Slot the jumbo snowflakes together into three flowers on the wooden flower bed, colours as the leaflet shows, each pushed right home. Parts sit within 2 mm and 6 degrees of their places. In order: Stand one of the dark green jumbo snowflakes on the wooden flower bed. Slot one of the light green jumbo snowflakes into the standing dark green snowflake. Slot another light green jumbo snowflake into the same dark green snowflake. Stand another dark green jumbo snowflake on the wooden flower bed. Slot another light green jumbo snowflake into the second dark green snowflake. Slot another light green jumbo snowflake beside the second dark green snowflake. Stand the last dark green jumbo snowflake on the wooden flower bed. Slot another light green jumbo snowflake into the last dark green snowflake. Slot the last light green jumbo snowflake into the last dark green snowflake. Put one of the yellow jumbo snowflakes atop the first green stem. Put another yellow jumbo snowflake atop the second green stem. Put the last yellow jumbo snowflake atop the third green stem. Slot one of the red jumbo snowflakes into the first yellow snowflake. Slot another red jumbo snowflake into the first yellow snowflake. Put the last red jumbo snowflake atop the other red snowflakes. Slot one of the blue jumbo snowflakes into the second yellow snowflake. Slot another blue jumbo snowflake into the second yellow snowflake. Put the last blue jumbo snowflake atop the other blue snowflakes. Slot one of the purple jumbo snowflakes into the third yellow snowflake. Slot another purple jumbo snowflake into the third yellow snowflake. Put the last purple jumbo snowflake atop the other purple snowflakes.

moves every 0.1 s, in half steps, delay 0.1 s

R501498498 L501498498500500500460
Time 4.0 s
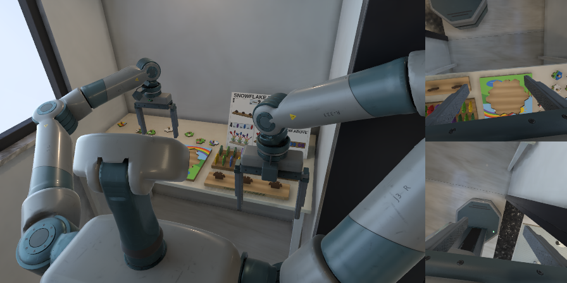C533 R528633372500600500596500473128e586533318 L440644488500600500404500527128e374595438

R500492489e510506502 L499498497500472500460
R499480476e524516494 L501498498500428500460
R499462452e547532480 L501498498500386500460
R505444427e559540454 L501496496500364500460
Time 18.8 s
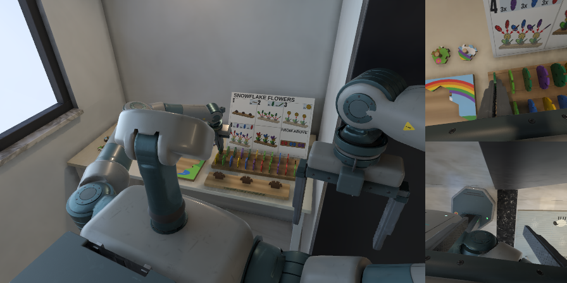C533 R552610336500600500590500456128e607559274 L500701543511593534595500469004e424616475

L499498497
hold
hold
L498498499499500502519
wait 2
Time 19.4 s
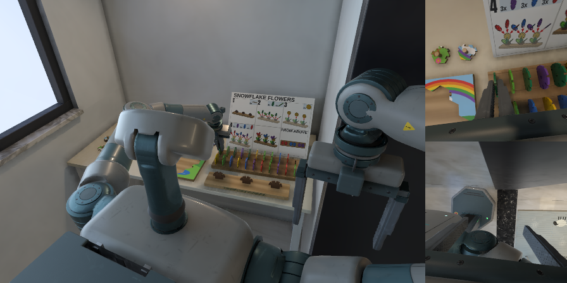C533 R552610336500600500590500456128e607559274 L500701543510593534595501469022e424616475

hold
hold
L499496497
L499486497
L498472499498500499500
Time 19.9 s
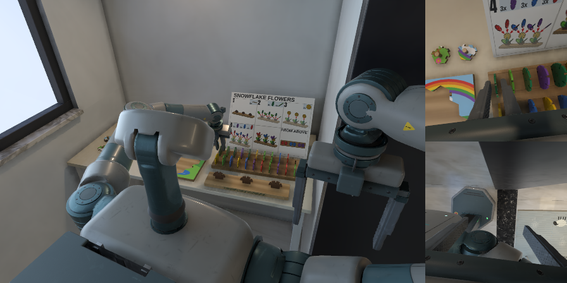C533 R552610336500600500590500456128e607559274 L500701543510594534595501469023e424616475

L497462501
L497458501496500499500
L500466500
L500476500
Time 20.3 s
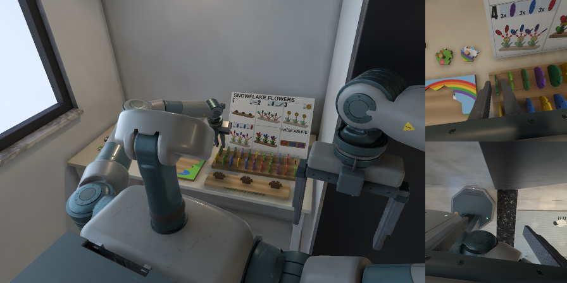C533 R552610336500600500590500456128e607559274 L500696543510594533595500469023e424614475

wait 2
L498498499
hold
L498502499
L497518497
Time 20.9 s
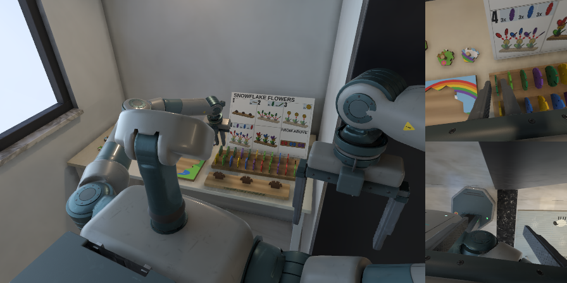C533 R552610336500600500590500456128e607559274 L501694543510594532595500469023e424613475

L496538494
L496552494
L496552494
L497540497
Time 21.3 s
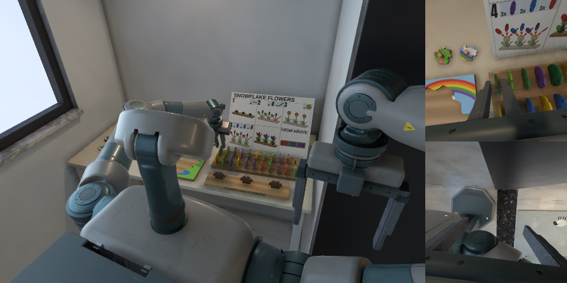C533 R552610336500600500590500456128e607559274 L500698543510594532595500469023e424615475

L499524497
hold
hold
hold
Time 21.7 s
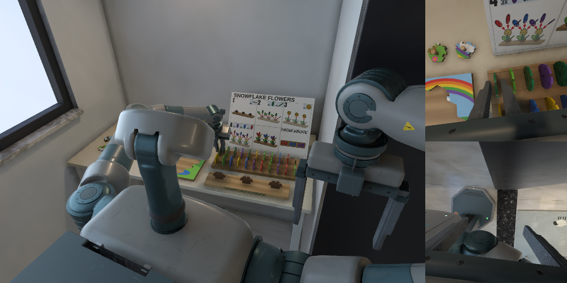C533 R552610336500600500590500456128e607559274 L500704542510594532595500469023e424618475

L498500499500500500478
hold
hold
hold
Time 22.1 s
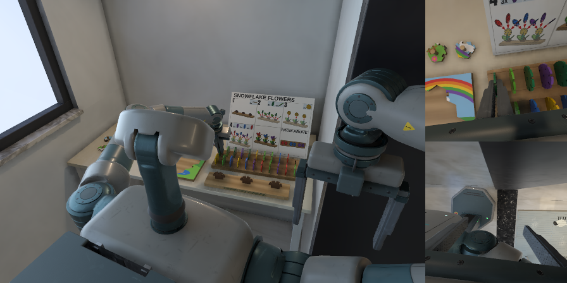C533 R552610336500600500590500456128e607559274 L500704542510594532595500469003e424619475

hold
hold
L499476497
L498452495
L497418481
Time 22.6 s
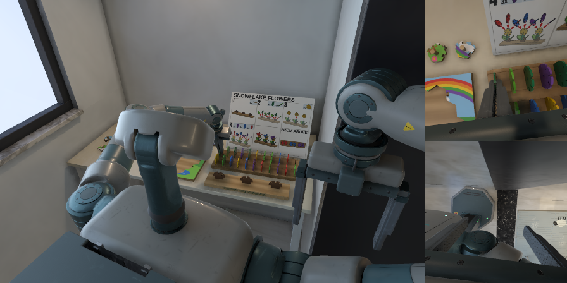C533 R552610336500600500590500456128e607559274 L500704542510594532595500469004e424618475

L496398460
L494396427503500499500e458424492
L493408398e447424488
L489424375503500499500e445432487
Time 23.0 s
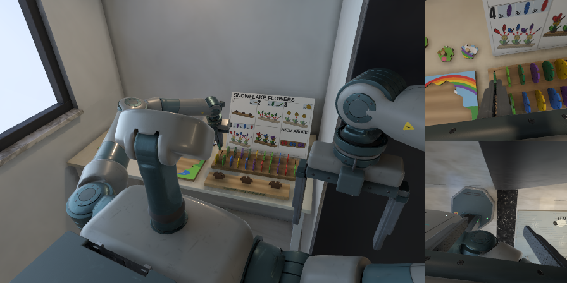C533 R552610336500600500590500456128e607559274 L500690537511594533595500469004e420610474

L489436364503500499500
L489442360
L489450358
L490468356500500500500
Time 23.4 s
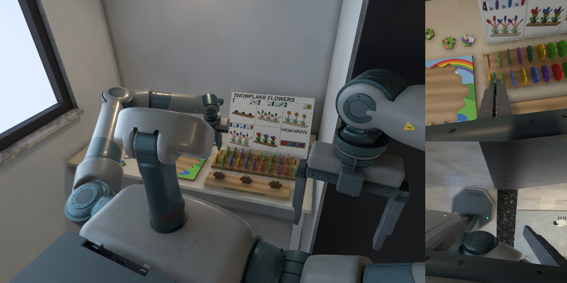C533 R552610336500600500590500456128e607558274 L499679517512593536595500469004e410599472

L490490361
L491524391e496496499
L494550429
L495558464
